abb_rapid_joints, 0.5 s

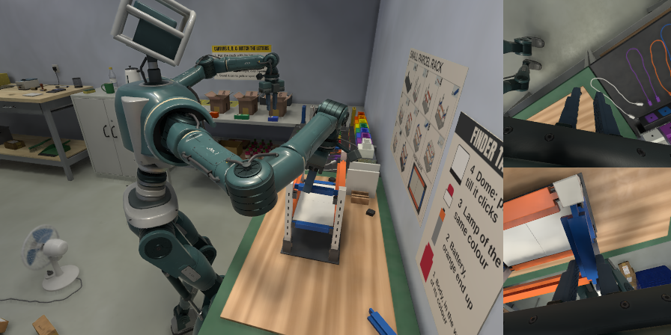R joints 67 81 -55 111 -77 106 -103, 348 -380 248, -15 15 -98, -71 -71 0, 26. L joints 109 36 -101 74 -76 94 -50, 550 228 302, 1 0 -100, 100 5 1, 21. Torso joints 423. Base. Camera -61 -939 645, 35 82 -45, 91 -41 -3
T_ROB_R: MoveAbsJ [66.9,81.3,-54.7,110.7,-76.6,106.1,-103.4], vmax, fine, tool0;
T_ROB_R: g_MoveTo 25.7;
T_ROB_L: MoveAbsJ [109.1,35.7,-101.0,74.1,-75.6,94.4,-49.8], vmax, fine, tool0;
T_ROB_L: g_MoveTo 21.0;
Set_torso [423.5];
Set_base [0.0,0.0,0.0];

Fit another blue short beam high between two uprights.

T_ROB_R: MoveAbsJ [65.5,82.5,-55.1,111.3,-77.2,105.2,-108.2], vmax, fine, tool0;
T_ROB_R: g_MoveTo 0.8;
